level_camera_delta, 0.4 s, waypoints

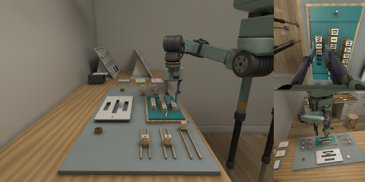R 158 270 738, 3 100 0, -100 3 2, 28. Base. Camera 340, 0 30 95, 100 2 0

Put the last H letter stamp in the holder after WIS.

R462485344500500502500 B500500500
